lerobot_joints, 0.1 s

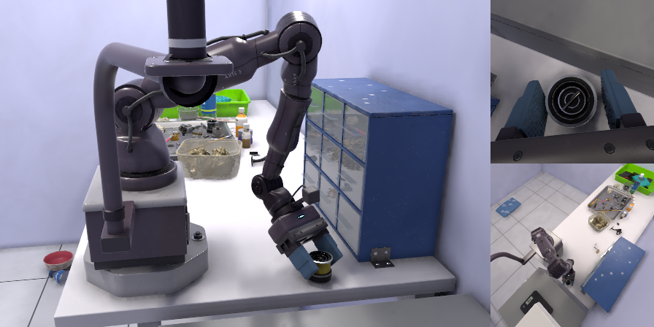R joints 17 62 17 132 -129 73 1, 315 -110 33, 42 -67 -61, -85 -53 0, 58. Camera 53 -852 487, 15 93 -32, 99 -16 0
{"j1.pos": 16.5, "j2.pos": 62.3, "j3.pos": 17.3, "j4.pos": 132.0, "j5.pos": -128.7, "j6.pos": 72.7, "j7.pos": 0.7, "grip.pos": 62}

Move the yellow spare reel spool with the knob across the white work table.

{"j1.pos": 16.6, "j2.pos": 62.2, "j3.pos": 17.4, "j4.pos": 132.0, "j5.pos": -128.6, "j6.pos": 72.5, "j7.pos": 0.4, "grip.pos": 62}
